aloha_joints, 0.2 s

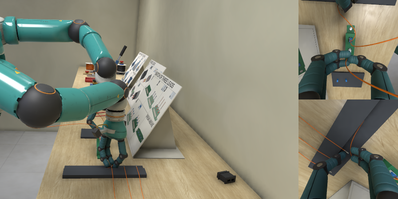R joints 73 44 -58 90 69 -90 -73, 509 -143 20, 1 0 -100, -65 76 0, 10, tips 0 -14 146, 12 13 147, -12 13 146. L joints 110 32 -98 86 99 -68 74, 480 -4 71, 0 0 -100, -100 1 0, 0, tips 0 7 130, 12 -3 131, -12 -3 131. Torso joints 452. Base. Camera 421 -1020 435, 21 95 -22, 98 -19 9
[1.915, 0.554, -1.706, 1.504, 1.725, -1.184, 1.294, 0.00, 0.000, 0.007, 0.130, 0.012, -0.003, 0.131, -0.012, -0.003, 0.131, 1.268, 0.771, -1.008, 1.577, 1.209, -1.571, -1.282, 0.08, 0.000, -0.014, 0.146, 0.012, 0.013, 0.147, -0.012, 0.013, 0.146, 0.452, 0.000, 0.000, 0.000]

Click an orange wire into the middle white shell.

[1.933, 0.550, -1.726, 1.492, 1.743, -1.171, 1.282, 0.00, 0.000, 0.002, 0.130, 0.012, 0.000, 0.130, -0.012, 0.000, 0.131, 1.272, 0.775, -1.005, 1.583, 1.210, -1.574, -1.279, 0.08, 0.000, -0.014, 0.146, 0.012, 0.014, 0.146, -0.012, 0.013, 0.146, 0.450, 0.000, 0.000, 0.000]
